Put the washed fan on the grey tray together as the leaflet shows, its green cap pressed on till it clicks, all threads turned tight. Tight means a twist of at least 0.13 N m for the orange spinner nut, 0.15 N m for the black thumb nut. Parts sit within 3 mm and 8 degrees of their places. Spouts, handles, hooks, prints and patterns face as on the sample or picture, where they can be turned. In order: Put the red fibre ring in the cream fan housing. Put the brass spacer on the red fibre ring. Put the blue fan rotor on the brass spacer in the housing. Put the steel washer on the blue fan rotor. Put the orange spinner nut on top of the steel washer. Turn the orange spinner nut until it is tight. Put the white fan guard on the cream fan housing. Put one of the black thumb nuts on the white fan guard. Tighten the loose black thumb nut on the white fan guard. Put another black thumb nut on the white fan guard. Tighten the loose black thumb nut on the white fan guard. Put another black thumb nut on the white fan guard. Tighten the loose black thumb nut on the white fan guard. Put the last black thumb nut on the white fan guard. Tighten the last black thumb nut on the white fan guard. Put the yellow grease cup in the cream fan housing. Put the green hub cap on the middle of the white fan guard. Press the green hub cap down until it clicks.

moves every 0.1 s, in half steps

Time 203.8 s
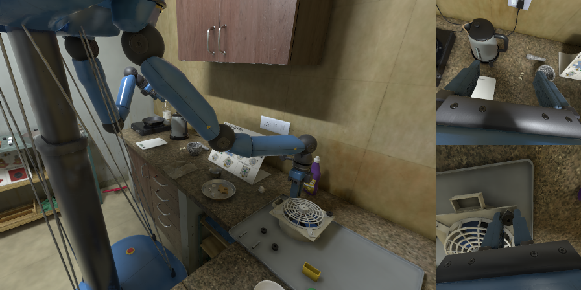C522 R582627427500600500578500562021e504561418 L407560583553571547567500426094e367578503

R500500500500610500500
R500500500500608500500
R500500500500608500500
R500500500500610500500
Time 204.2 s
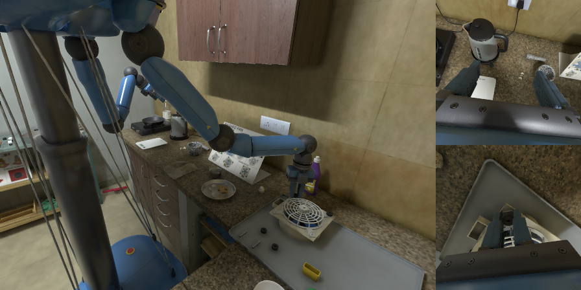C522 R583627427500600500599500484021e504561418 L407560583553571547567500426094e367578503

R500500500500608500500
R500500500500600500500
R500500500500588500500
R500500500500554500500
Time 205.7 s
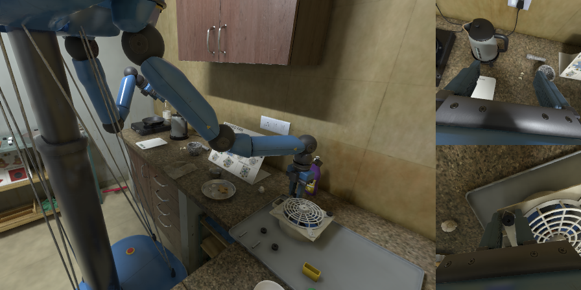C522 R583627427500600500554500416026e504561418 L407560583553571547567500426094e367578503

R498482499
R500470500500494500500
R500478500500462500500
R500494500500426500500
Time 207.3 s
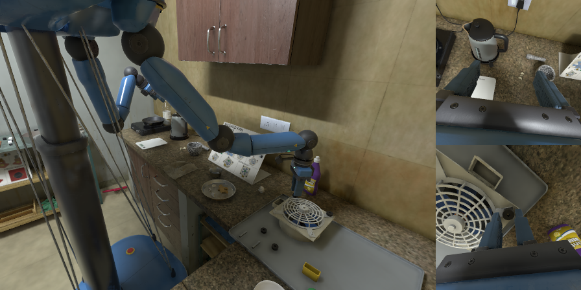C522 R583623427501600500492500600026e503561418 L407560583553571547567500426094e367578503

R498500499499390502500
R498500499499390502500
R501500498500390500500
R500500500500392500500
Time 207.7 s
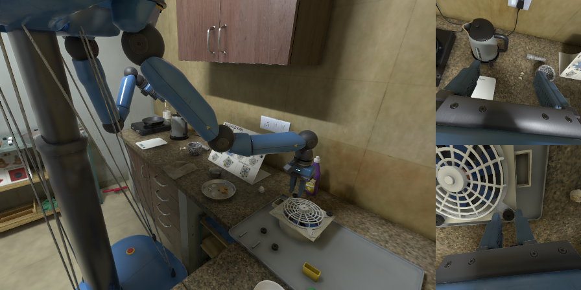C522 R583623427500600500428500569026e503561418 L407560583553571547567500426094e367578503

R500498500500392500500
R500498500500392500500
R500500500500390500500
R500500500500390500500
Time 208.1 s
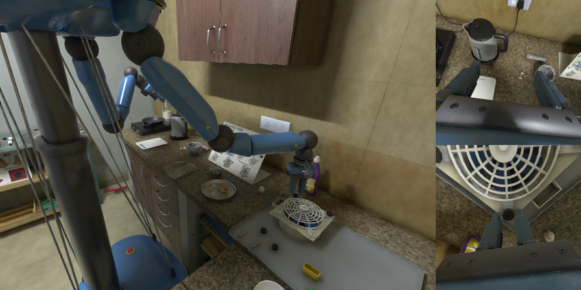C522 R583623427500600500401500483026e503561418 L407560583553571547567500426094e367578503

R500500500500390500500
R500498500500392500500
R500498500500392500500
R500498500500392500500
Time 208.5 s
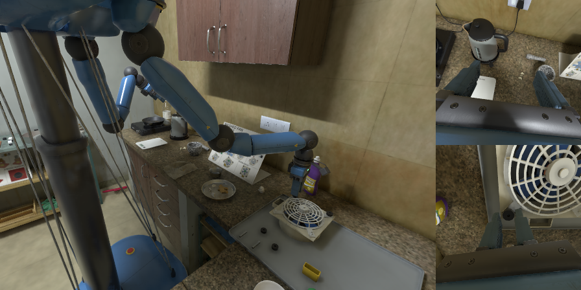C522 R583623427500600500445500416026e503561418 L407560583553571547567500426094e367578503

R500500500500398500500
R500502500500412500500
R500516500500448500500
R500528500500482500492
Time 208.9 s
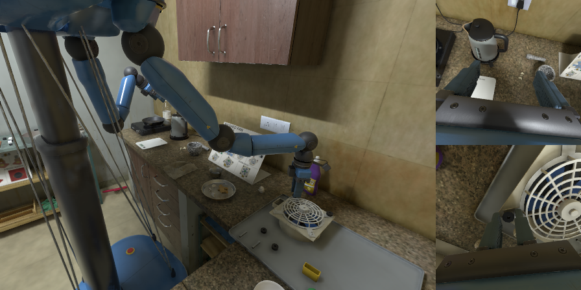C522 R583625427500600500494500400026e503561418 L407560583553571547567500426094e367578503

R500520500
R500506500
hold
hold
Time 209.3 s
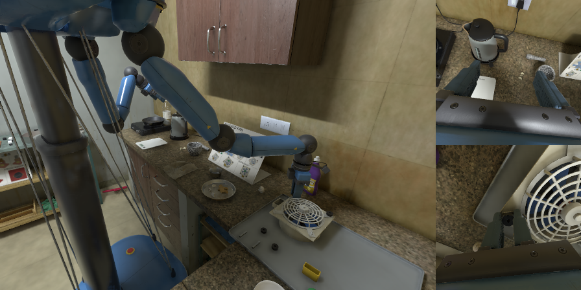C522 R583627427500600500495500400021e504561418 L408560583553571547567500426094e367578503

hold
R498500499500506500500
R498500499500538500500
R500500500500574500500
R500500500500594500500
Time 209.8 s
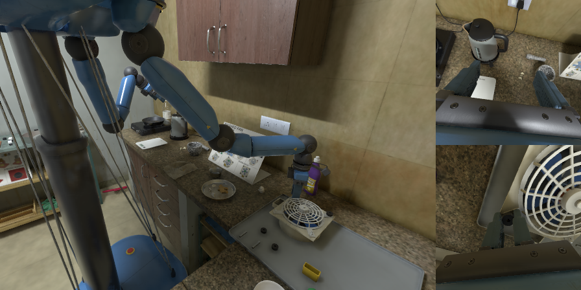C522 R583627427500600500466500406021e504561418 L407560583553571547567500426094e367578503

R500500500500604500500
R500500500500608500500
R500500500500610500500
R500500500500610500500
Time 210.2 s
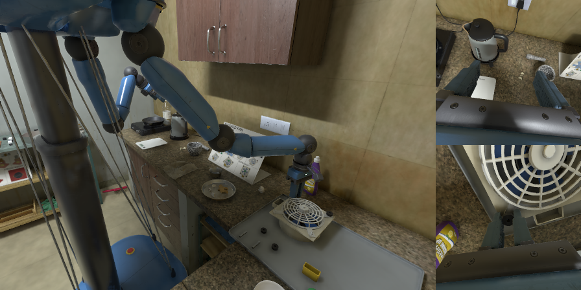C522 R583627427500600500409500459021e504561418 L407560583553571547567500426094e367578503

R500500500500610500500
R500500500500608500500
R500500500500608500500
R500500500500610500500
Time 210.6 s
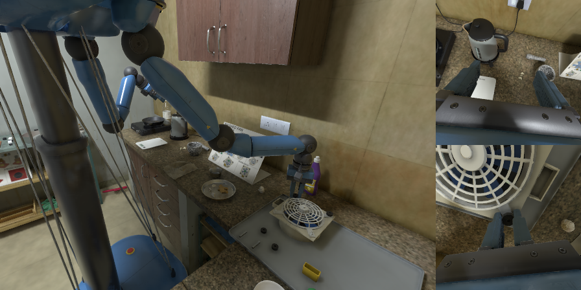C522 R583627427500600500408500539021e503561418 L407560583553571547567500426094e367578503

R500500500500610500500
R500500500500608500500
R500500500500610500500
R500500500500610500500
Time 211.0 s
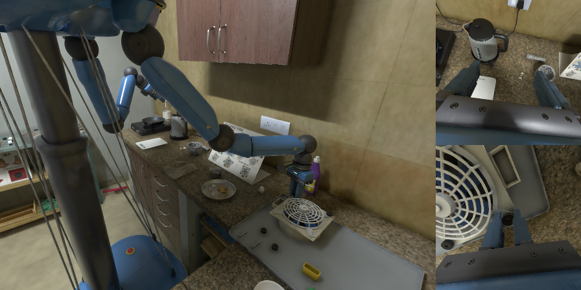C522 R583627427500600500457500590021e504561418 L407560583553571547567500426094e367578503

R500500500500608500500
R500500500500608500500
R500500500500610500500
R500500500500610500500
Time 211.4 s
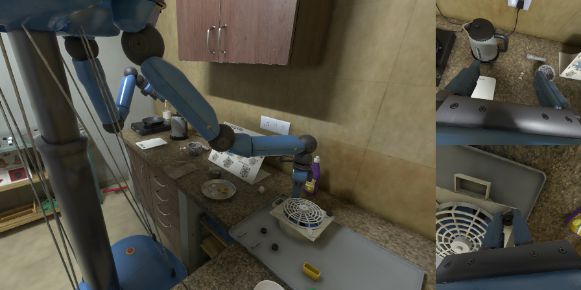C522 R583627427500600500547500588021e504561418 L407560583553571547567500426094e367578503

R500500500500610500500
R500500500500608500500
R500500500500608500500
R500500500498608499500
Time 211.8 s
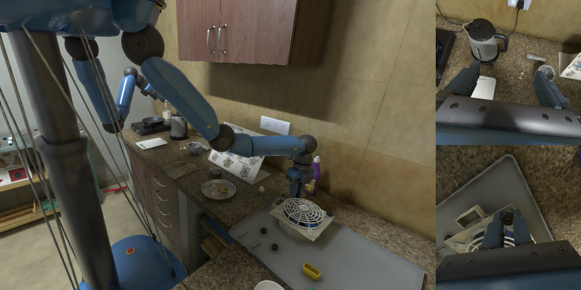C522 R583627427500600500597500525021e504561418 L407560583553571547567500426094e367578503

R500500500498610499500
R500500500500610500500
R500500500501608498500
R500500500501600498500
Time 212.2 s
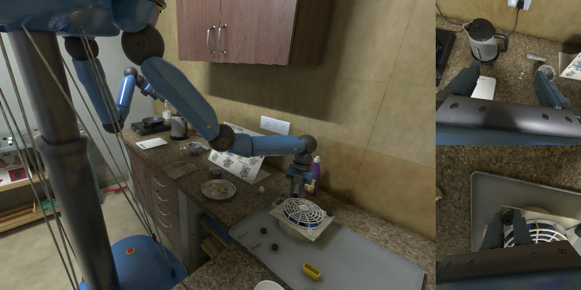C522 R583627427500600500584500446021e504561418 L407560583553571547567500426094e367578503

R500500500500588500500
R500500500500554500500
R500500500500518500500
hold
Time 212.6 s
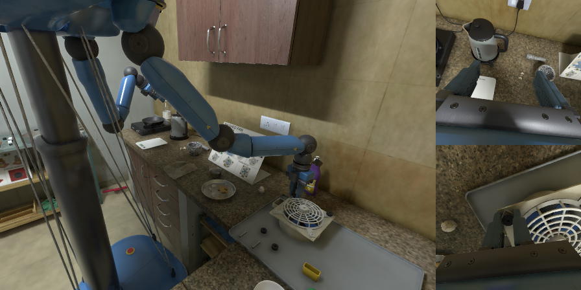C522 R583627427500600500554500416020e504561418 L407560583553571547567500426094e367578503

hold
R500500500500500500505
hold
hold
hold
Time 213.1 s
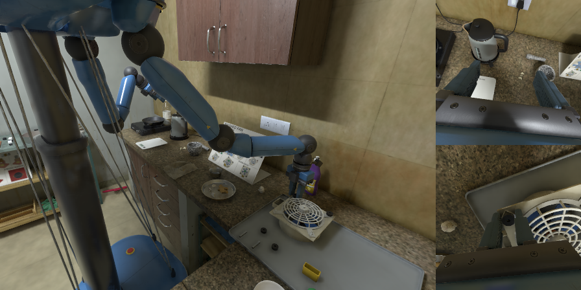C522 R583628427500600500554500416025e504561418 L407560583553571547567500426094e367578503

R500490500
R498472499
R498470499500480500500
R500486500500442500500
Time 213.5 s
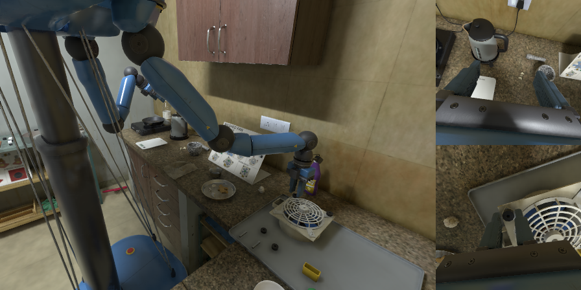C522 R583623427500600500559500419025e503561418 L407560583553571547567500426094e367578503

R500498500500414500500
R500500500500398500500
R500500500500392500500
R500500500500392500500
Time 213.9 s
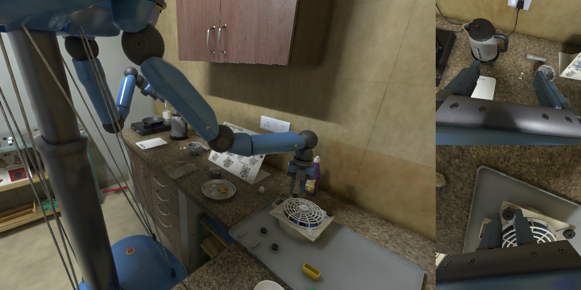C522 R583623427500600500598500479025e503561418 L408560583553571547567500426094e367578503

R498500499499392502500
R498498499499392502500
R500498500500390500500
R500500500500390500500
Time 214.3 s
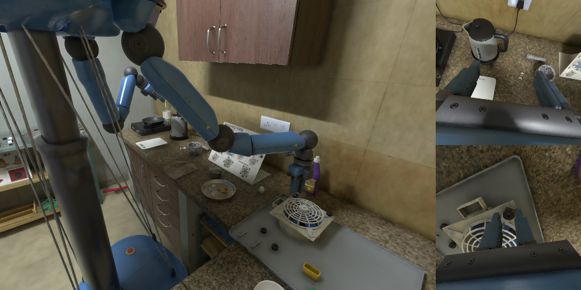C522 R583623427500600500581500558025e503561418 L407560583553571547567500426094e367578503

R500500500500390500500
R500500500500390500500
R500500500500392500500
R500500500500392500500
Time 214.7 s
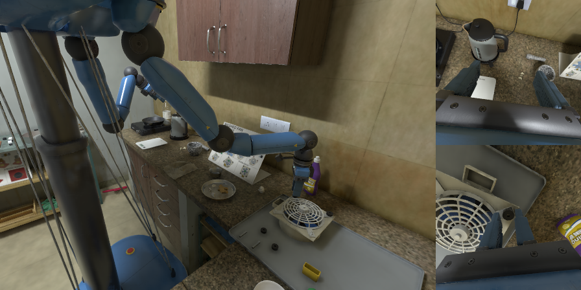C522 R583623427500600500512500599025e503561418 L407560583553571547567500426094e367578503

R501498498500392500500
R501498498500392500500
R500500500500390500500
R500500500499390502500
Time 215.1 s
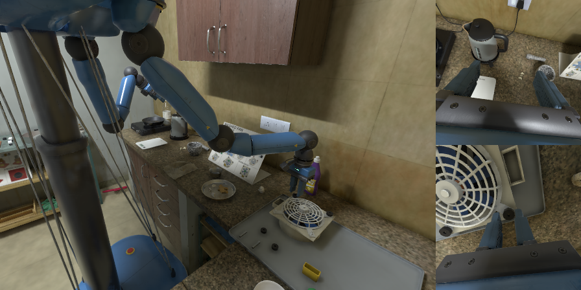C522 R583623427500600500435500576025e503561418 L407560583553571547567500426094e367578503

R500498500500390500500
R500498500500392500500
R498500499498392499500
R500500500500390500500
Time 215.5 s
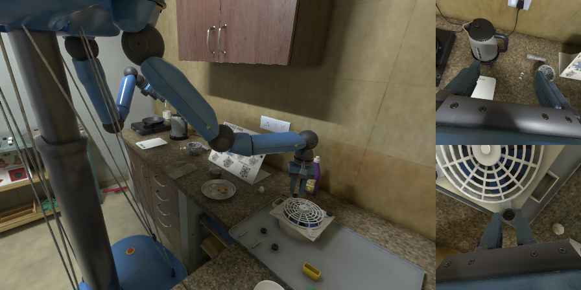C522 R583623427500600500400500504025e503561418 L407560583553571547567500426094e367578503

R499500502500390500500
R500498500500392500500
R500500500500392500500
R500500500500392500500
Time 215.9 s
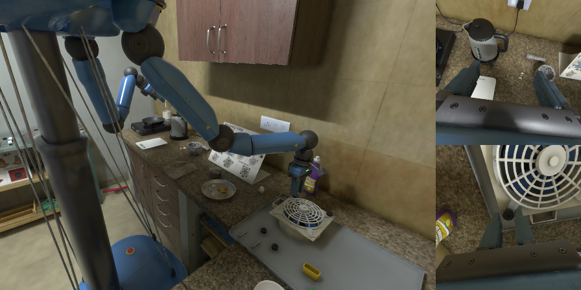C522 R583623427500600500429500429025e503561418 L407560583553571547567500426094e367578503

R500500500500394500500
R500498500500402500500
R500508500500428500500
R500524500500466500500
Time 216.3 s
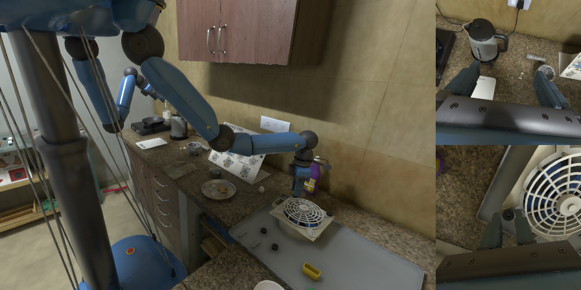C522 R583624427500600500491500400025e503561418 L407560583553571547567500426094e367578503

R500528500500492500495
hold
R498502499500502500495
hold
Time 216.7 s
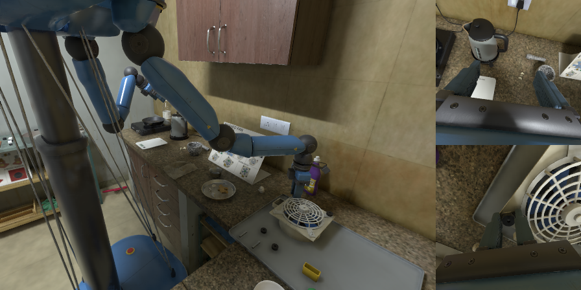C522 R583627427500600500495500400025e504561418 L408560583553571547567500426094e367578503

hold
R500498500500500500495
hold
R500498500500500500495
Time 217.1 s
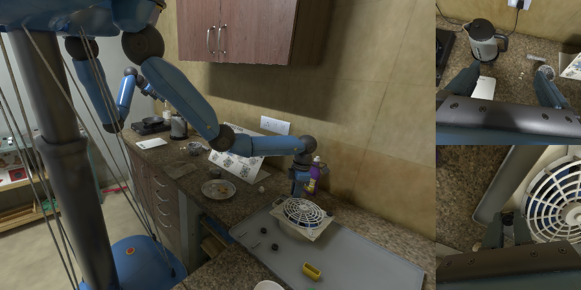C522 R583628427500600500495500400021e504561418 L408560583553571547567500426094e367578503

R500498500500520500504
R500498500501556498500
R500498500501584498500
R500498500500598500500
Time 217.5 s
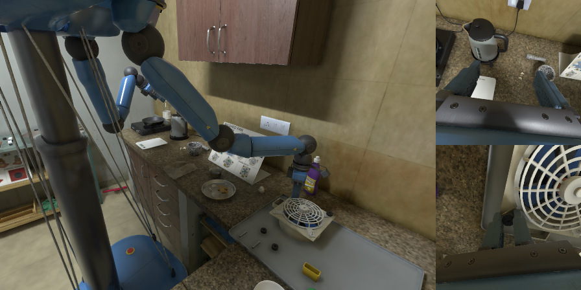C522 R583628427500600500450500413021e503561418 L408560583553571547567500426094e367578503

R500498500500604500500
R500498500500606500500
R500498500500608500500
R500498500500608500500
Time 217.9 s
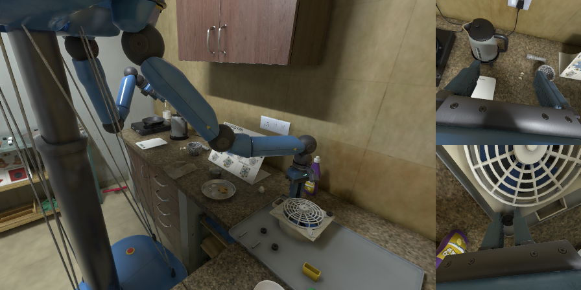C522 R583628427500600500403500476021e503561418 L407560583553571547567500426094e367578503

R500498500500606500500
R500498500500606500500
R500498500500608500500
R500498500500608500500
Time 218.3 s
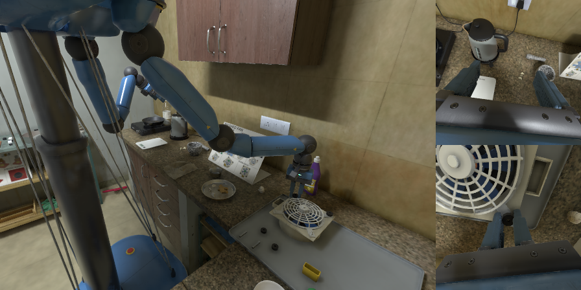C522 R583628427500600500416500554021e503561418 L407560583553571547567500426094e367578503

R500498500500606500500
R500498500500606500500
R500498500500608500500
R500498500500606500500
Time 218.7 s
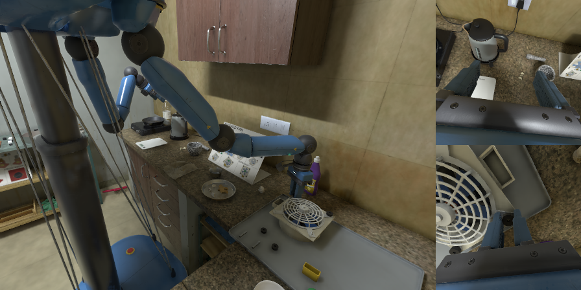C522 R583628427500600500481500598021e504561418 L407560583553571547567500426094e367578503

R500498500500606500500
R500498500500608500500
R500498500500608500500
R498498499500606500500
